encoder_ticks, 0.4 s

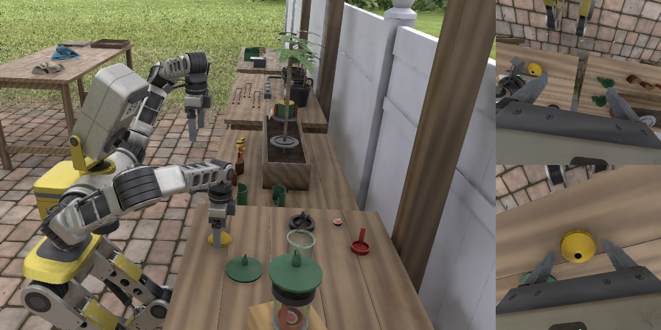R joints 129 18 -119 98 -54 73 -116, 416 -53 23, 0 0 -100, 0 100 0, 92. L joints 160 30 -115 89 148 -107 55, 312 139 271, 0 0 -100, 0 100 0, 110. Torso joints 236. Base. Camera 568 -1003 726, -7 89 -44, 99 10 3
3514,2253,693,3158,1435,2883,733,92,3872,2386,743,3063,3736,829,2673,110,236,0,0,2048

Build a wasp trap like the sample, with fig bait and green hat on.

3503,2253,686,3166,1422,2867,740,92,3872,2386,743,3062,3736,829,2673,110,236,0,0,2048
